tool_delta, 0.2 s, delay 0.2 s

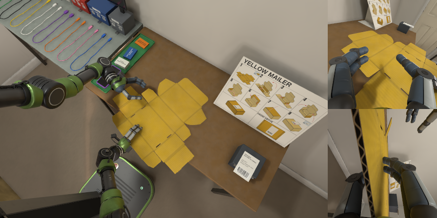R -152 955 274, 61 11 79, 7 -99 9, 0, tips 0 -7 144, 12 7 147, -12 7 147. L -132 846 445, 93 29 -21, -17 -15 -97, 63, tips 0 41 145, 12 -39 146, -12 -40 146. Base. Camera 1757, -1 93 38, 100 2 0

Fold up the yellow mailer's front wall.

R501500501500500500500t500521487i500482491m500484494 L466518483519468494501t500500500i500499500m500500500 B500500500
